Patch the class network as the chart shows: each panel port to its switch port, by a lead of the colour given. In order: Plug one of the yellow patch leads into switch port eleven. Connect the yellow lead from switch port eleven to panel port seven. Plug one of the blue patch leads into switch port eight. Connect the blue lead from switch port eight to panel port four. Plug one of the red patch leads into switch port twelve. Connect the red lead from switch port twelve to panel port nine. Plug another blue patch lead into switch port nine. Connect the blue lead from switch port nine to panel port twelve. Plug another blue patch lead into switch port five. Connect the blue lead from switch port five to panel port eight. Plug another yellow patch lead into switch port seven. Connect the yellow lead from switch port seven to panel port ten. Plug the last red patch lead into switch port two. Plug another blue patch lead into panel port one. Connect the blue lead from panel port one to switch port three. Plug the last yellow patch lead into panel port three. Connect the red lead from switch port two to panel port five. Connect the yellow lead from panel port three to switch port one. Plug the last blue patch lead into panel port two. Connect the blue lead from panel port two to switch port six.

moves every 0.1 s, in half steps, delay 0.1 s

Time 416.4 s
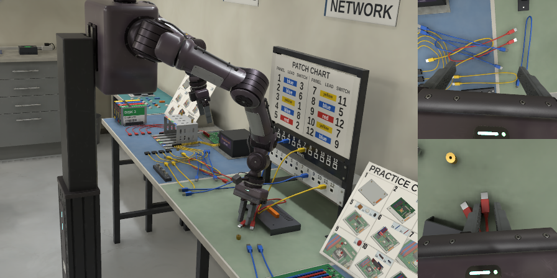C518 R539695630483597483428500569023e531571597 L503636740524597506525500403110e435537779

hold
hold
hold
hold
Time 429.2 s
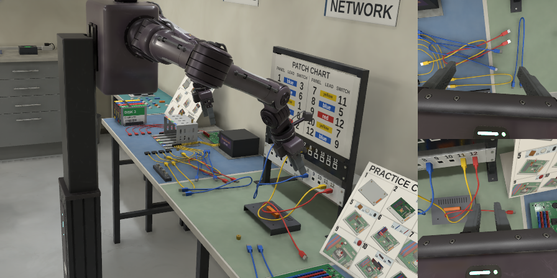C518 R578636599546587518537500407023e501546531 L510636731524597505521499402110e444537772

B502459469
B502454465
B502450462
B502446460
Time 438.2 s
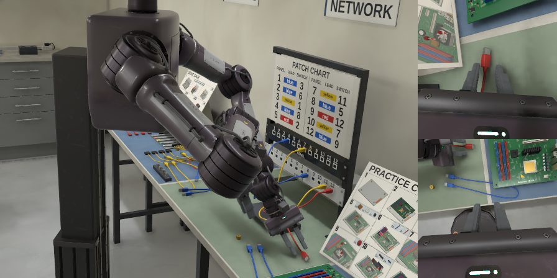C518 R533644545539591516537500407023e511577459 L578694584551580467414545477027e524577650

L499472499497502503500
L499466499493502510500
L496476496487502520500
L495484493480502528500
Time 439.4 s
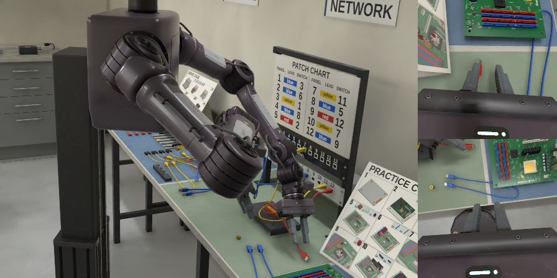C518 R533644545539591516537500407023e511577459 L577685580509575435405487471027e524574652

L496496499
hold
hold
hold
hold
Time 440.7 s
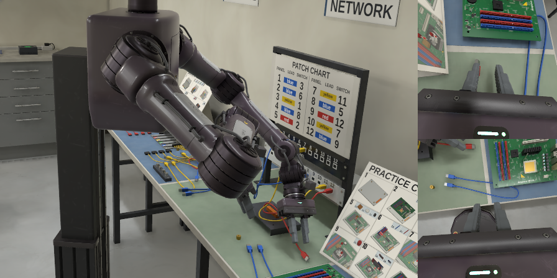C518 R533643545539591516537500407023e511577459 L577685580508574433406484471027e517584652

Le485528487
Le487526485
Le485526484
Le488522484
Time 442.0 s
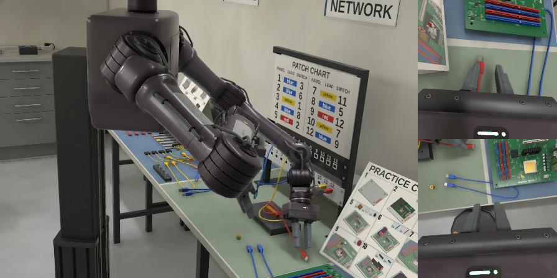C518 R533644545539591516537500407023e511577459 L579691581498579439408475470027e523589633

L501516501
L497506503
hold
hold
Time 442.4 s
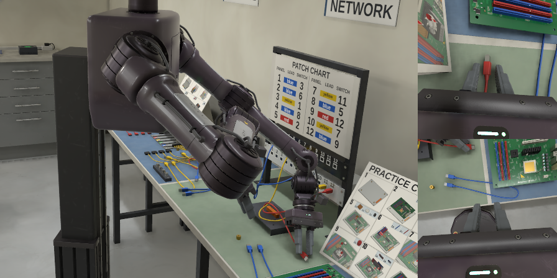C518 R533643545539591516537500407023e511577459 L580694581497580440408474470027e525589628

hold
hold
hold
L493496499
L493494499
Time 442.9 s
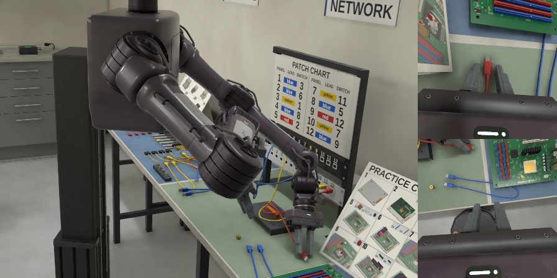C518 R533644544539591516537500407023e511577459 L580695581497580440408475470027e524589628

hold
hold
hold
L494496500500500500473
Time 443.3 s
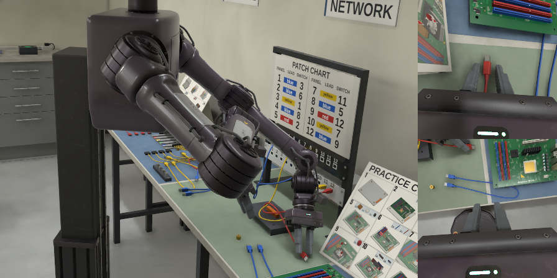C518 R533644545539591516537500407023e511577459 L580694581497580440408475470027e524589628

hold
hold
hold
hold
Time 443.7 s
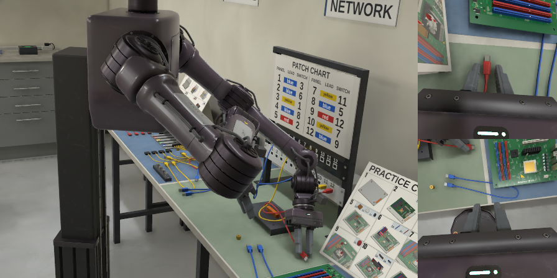C518 R533644545539591516537500407023e511577459 L580694581497580440408474470013e524589629

hold
hold
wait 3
L483476498
L472452498e464512575
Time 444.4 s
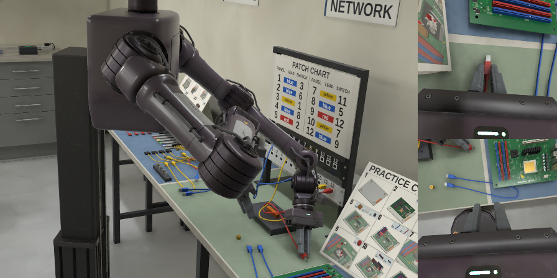C518 R533644544539591516537500407023e511577459 L579693580497580440408474470011e522590633

L468436509497494503500e455508578
L468432511495488506500e459502571
L471434520492482509500
L476438527488474513500
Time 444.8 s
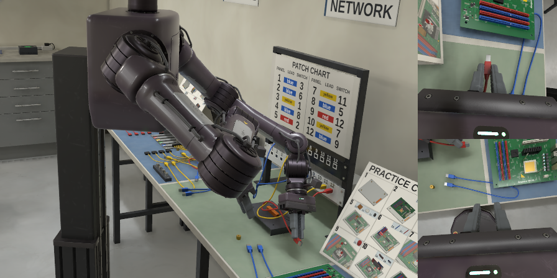C518 R533644545539591516537500407023e511577459 L573679584500579438412470462011e511591651

L477440531487470515500
L476442532485470513500
L476442532485468513500
L476442532484468512500
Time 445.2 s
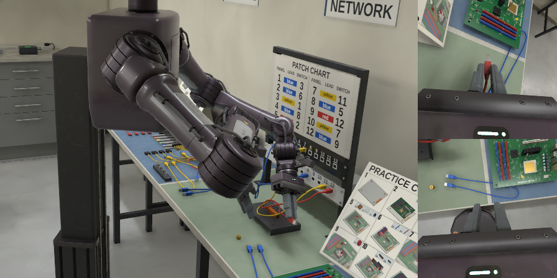C518 R533644545539591516537500407023e511576458 L568666591507573432427457447011e498589665

L477442531482468511500
L477442531482468511500
L477442531482468511500
L479444532483466509500
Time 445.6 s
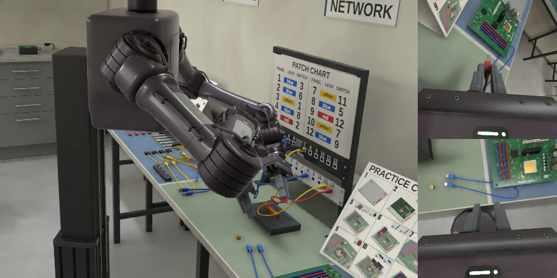C518 R533643545539591516537500407023e511576458 L564653599520565426446444437011e483583675

L480448533482468508500e436472531
L483454533479470508500
L492466536479470511500
L500476535478470512500
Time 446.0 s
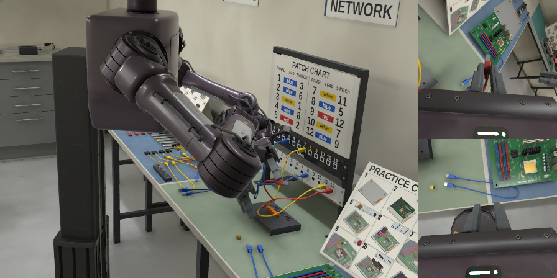C518 R533643545539591516537500407023e511577459 L561643607533556424467432435011e470576681

L503484535476472511500
L504486537475474510500
L503486538473474508500
L503486538475472507500
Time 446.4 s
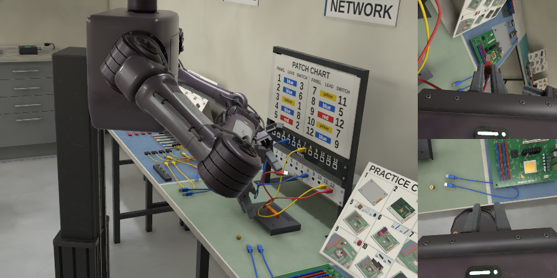C518 R533643545539591516537500407023e511577458 L562640615545544423486418445011e462576681

L503484538475472507500
L504484537475474504500
L503484535473474503500
L504484537473474503500
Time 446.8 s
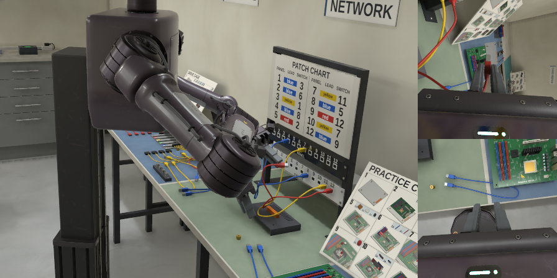C518 R533643545539591516537500407023e511577458 L563637624560531426499408461011e452580677

L504486537473474500500
L504486537473472497500
L503484535474472496500
L504484537476474494500
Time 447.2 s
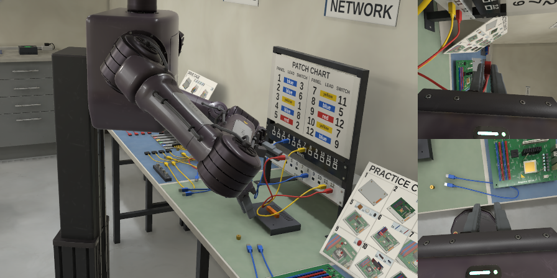C518 R533643545539591516537500407023e511577458 L565634633575516436504402481011e443587669

L506486535476474494500
L510488534477476493500
L523496529483482492500
L538508521488488495500
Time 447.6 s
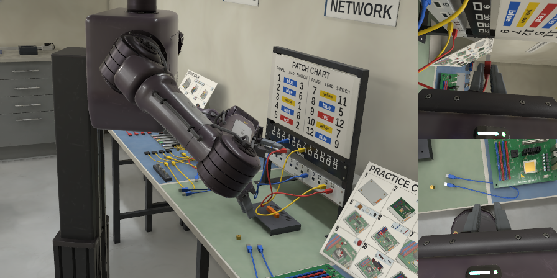C518 R533643545539591516537500407023e511577459 L568632640585502448501400498011e440594661

L553518513
L563524508500498500500
L560522509
L549516509
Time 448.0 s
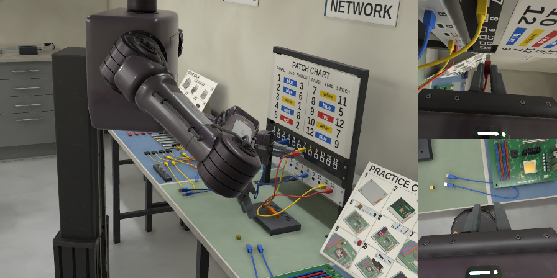C518 R533644545539591516537500407023e511577459 L581637643587500450500400500011e453599661

L536506508
L527500509
L517498508
L510496504
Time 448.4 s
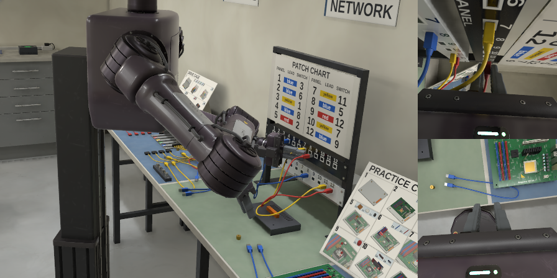C518 R533643545539591516537500407023e511577459 L588638646587500450500400500011e460600661

L504498501
hold
hold
hold
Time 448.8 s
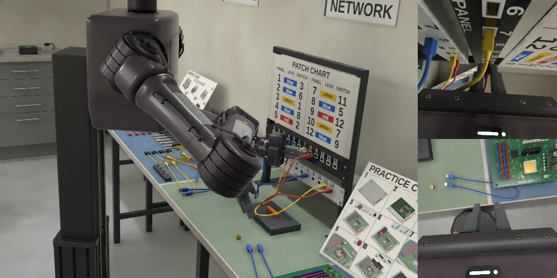C518 R533643545539591516537500407023e511577459 L589638646587500450500400500011e461600661

hold
hold
L500498497
L501498496
hold
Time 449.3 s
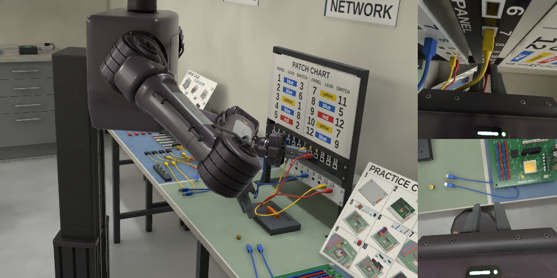C518 R533643545539591516537500407023e511577459 L589639646587500450500400500011e461600661

hold
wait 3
L500500500
L503502500
L506502503
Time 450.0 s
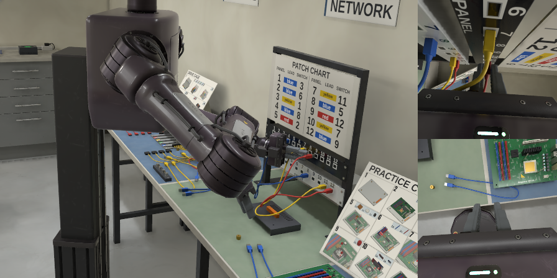C518 R533643545539591516537500407023e511577459 L590639646587500450500400500011e462600661

L510500504
L510496504500500500500
L510496504
L513496504
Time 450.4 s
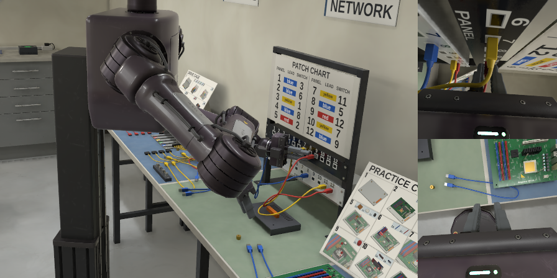C518 R533643545539591516537500407023e511577459 L591639647587500450500400500011e465600661

L513498504
L512498505
L510498504
hold
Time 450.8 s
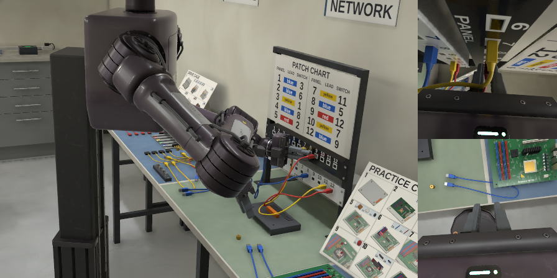C518 R533643545539591516537500407023e511577459 L592639647586500450500400500011e466600662

hold
L516498509500496500500
L525498514
L531498520501494501500
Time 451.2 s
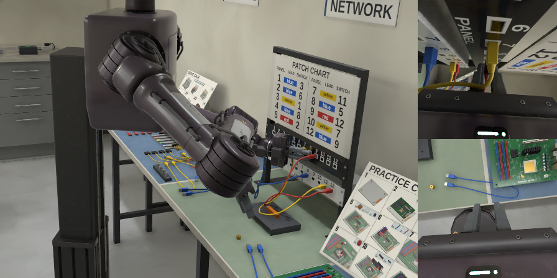C518 R532643544539591516537500407023e511576459 L593639647586499450500400501011e468600661

L534498523501492501500
L529498521503492500500
L524498519
L516498512503496500500
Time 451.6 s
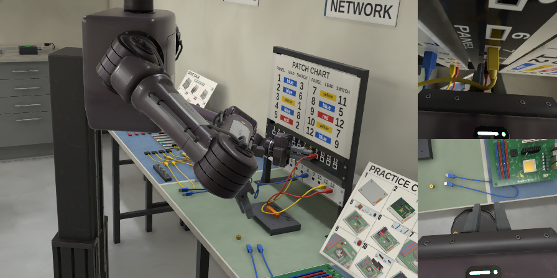C518 R532643544539591516537500407023e511576458 L594639648587499451500400501011e469601661

L507498507503498500500
L501498501
L497498497501500501500
L497498497501502501500
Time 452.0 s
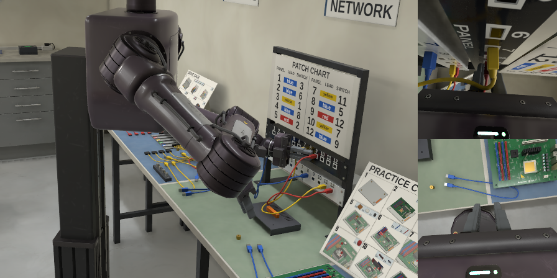C518 R533644545539591516537500407023e511576459 L594639648587499451500400501011e467601661

hold
hold
hold
L497498497501502501512
hold
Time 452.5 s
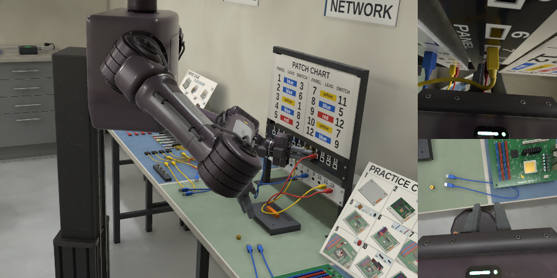C518 R533643545539591516537500407023e511577459 L594639648587500451500400501011e467601661

hold
hold
hold
hold
L497498500
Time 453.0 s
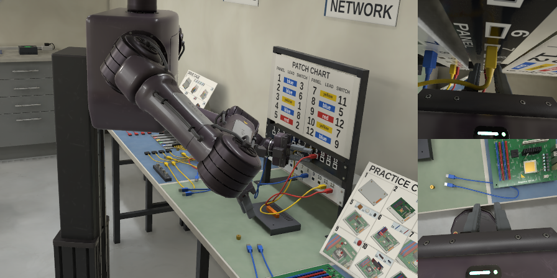C518 R533643545539591516537500407023e511577459 L593639648587500451500400500023e466601661

L483498506
L464496513e475488512
L448496515e462484514
L438492517
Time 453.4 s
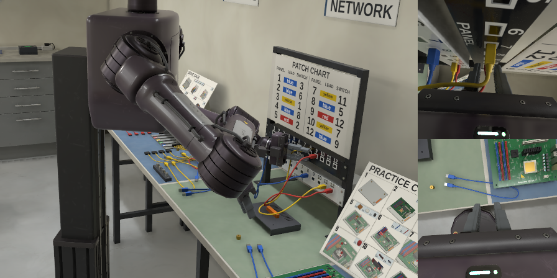C518 R533644545539591516537500407023e511576458 L589639650587501450501400500023e461598663

L424484506
L415474493
L417470484507500501500
L427472482514500505500
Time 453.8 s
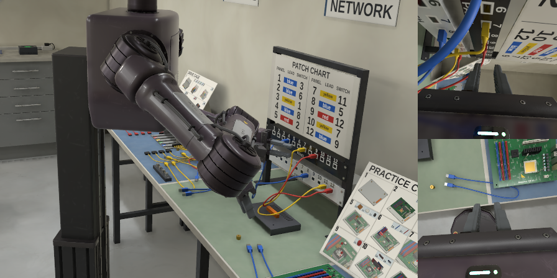C518 R533643545539591516537500407023e511576458 L572635651587501450501400499023e443593663

L444480481522500509500
L458486481529500513500
L464488483533502514500
L464488483535502515500
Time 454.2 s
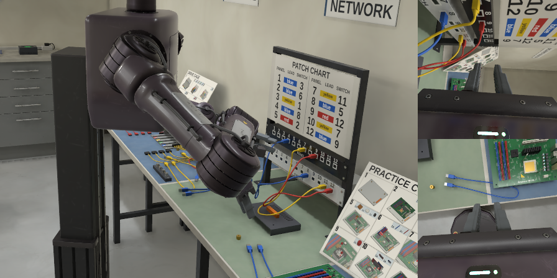C518 R533643545539591516537500407023e511576458 L560631647586518453510402480023e431583665

L465488482535500515500
L465488482536500514500e467476492
L465488482535500513500e468498473
L467490483532500513500e470506467
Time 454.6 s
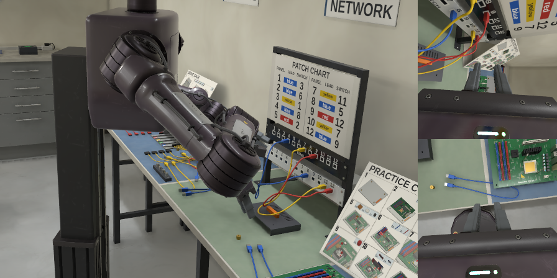C518 R533643545539591516537500407023e511576458 L553629644582540460520413455023e423578663

L474492487525500512500e481506477
L483494492517500508500e491504486
L491496498509500505500e497504494
Le500502500
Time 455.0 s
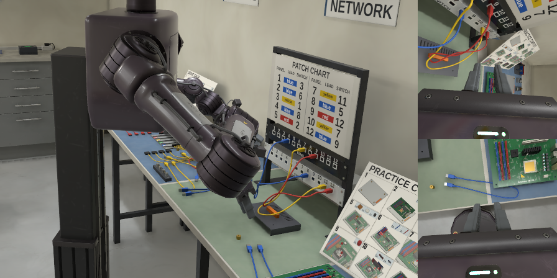C518 R533643545539591516537500407023e511576458 L548628642579552468527424441023e419578659

L499498499
hold
hold
B500504503
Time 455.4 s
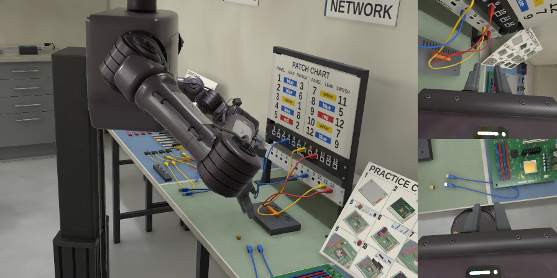C518 R533643545539591516537500407023e511576459 L548628642579553468527424441023e420578659

B499511508
B498520514
B497527520
B497534525
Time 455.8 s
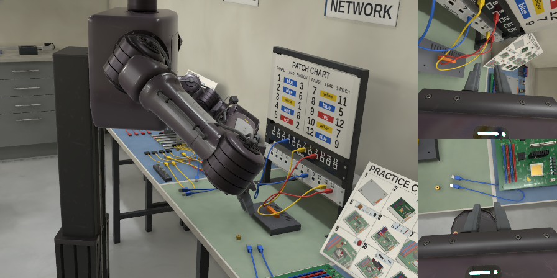C518 R533644555538591518541501409023e515576469 L545627653580553472530424442023e415578666

R497498506499500499500 B496541530
B495546534
L497500500 B494550537
B494553539
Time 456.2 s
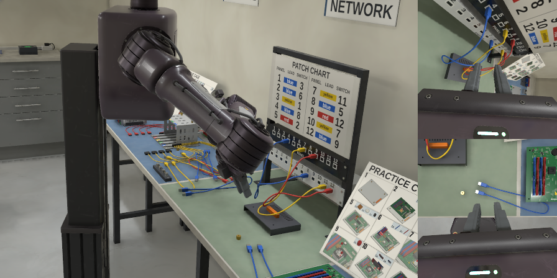C518 R532644585537591521550500413023e522576496 L533628683582553480535424445023e403578682

B493556541
B493557543
B493558543
B494557542
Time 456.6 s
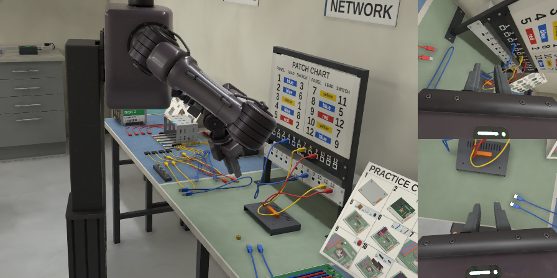C518 R526643621534591526561500421023e528576532 L514628719584553490542424451023e385578700

B494554541
B494551539
L500496492501500499500 B494548535
L498496493 B495543531
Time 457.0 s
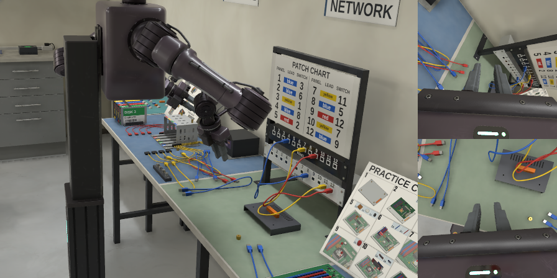C518 R516643654530591529570500428023e529576565 L493628749585553501548424456023e367578715

B496536527
B497529522
B498523517
B499515511
